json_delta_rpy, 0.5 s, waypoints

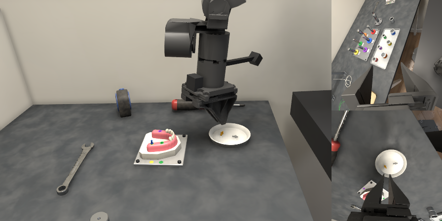R 348 -316 53, 12 5 -99, -59 81 -3, 13. L 220 361 206, 50 -51 -70, -86 -38 -34, 75. Camera 389 253 370, 13 -88 -45, -99 -10 -9

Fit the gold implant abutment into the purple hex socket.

{"right": {"position": {"x": 3.5, "y": -2.3, "z": -23.8}, "rotation": {"roll": -1.7, "pitch": 4.3, "yaw": 28.7}}, "left": {"position": {"x": 0.1, "y": 0.0, "z": 0.0}}}
